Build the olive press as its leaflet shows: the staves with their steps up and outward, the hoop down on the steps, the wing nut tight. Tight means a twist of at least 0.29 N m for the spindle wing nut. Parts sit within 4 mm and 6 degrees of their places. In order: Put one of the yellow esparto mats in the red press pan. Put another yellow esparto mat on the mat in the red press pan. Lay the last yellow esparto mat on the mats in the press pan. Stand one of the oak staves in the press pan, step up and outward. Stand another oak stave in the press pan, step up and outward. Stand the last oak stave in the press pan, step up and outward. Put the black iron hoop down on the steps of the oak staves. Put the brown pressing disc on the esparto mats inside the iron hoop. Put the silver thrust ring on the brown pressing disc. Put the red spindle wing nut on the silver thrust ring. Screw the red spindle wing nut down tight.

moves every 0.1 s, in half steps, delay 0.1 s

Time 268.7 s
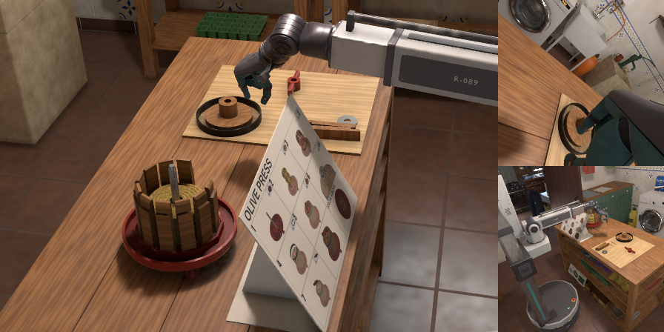C535 R499737656513598516426498567014t515525622i515570623m506536586r491532579l482532570e539689622

R550508550499556498500
R550508550499556498500
R550508550499556498500
R550510550500556500500
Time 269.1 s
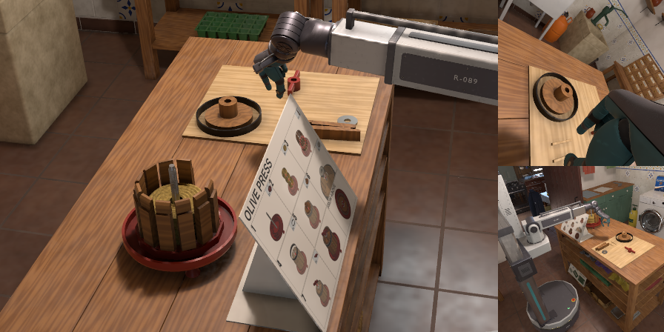C535 R510738666517598508458499591014t515525622i515570623m506536586r491532579l482532570e539690627

R549516548500556500500
R548524547499556498500
R547538545499556498500
R543560541500554500500
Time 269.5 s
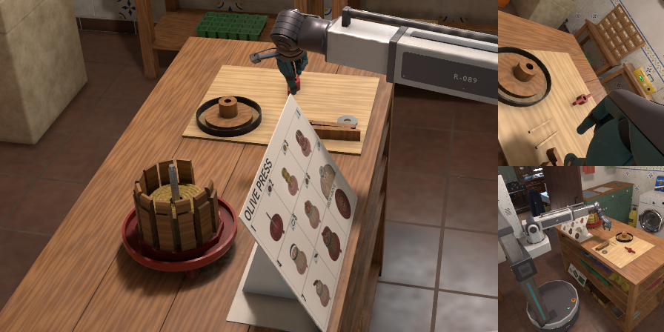C535 R521743675518598500498500600014t515525622i515570623m506536586r491532579l482532570e538694636

R535578535500548500500
R521586523500536500500
R511582512501522497500
R505562504501510497500
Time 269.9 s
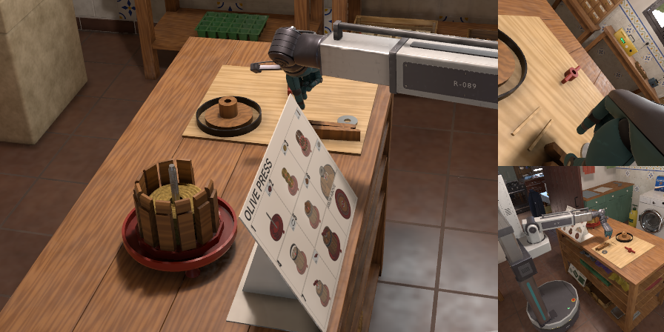C535 R526760680517599496525500597014t515525622i515570623m506536586r491532579l482532570e536708642

R500540500
R500518500
hold
hold
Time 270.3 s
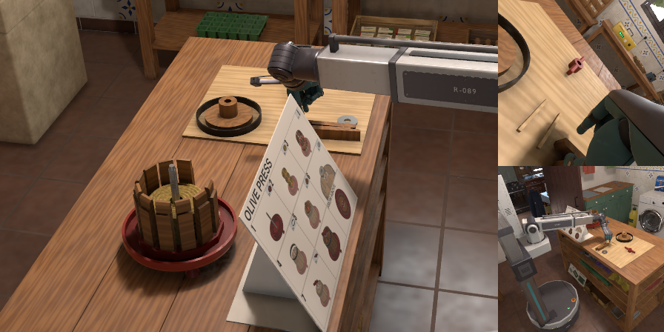C535 R527765681517598496526500596014t515525622i515570623m506536586r491532579l482532570e536713642

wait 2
R497500499
hold
R497502499
hold
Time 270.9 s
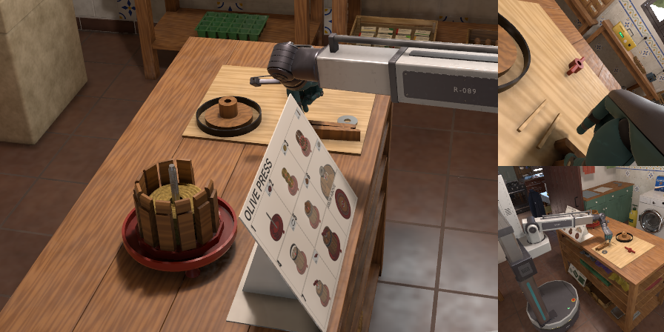C535 R526765680517598496526500596014t515525622i515570623m506536586r491532579l482532570e535713642

hold
R493512504
R487524505500498500500
R489534504
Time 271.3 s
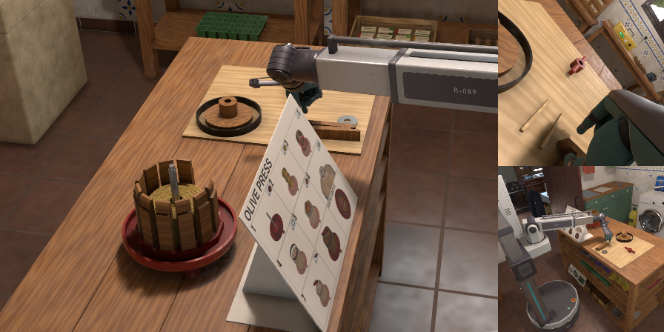C535 R525768681517598496526500597014t515525622i515570623m506536586r491532579l482532570e534715643

R496534502
R509524500
R519512497
R524504494
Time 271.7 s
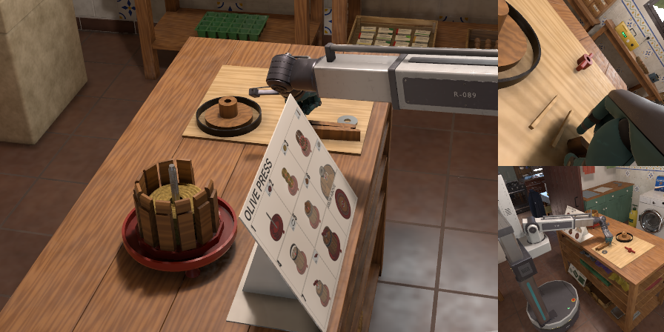C535 R526773681517598496525500597014t515525622i515570623m506536586r491532579l482532570e536719642

R524502494
R524500494
R519500494
R511500496
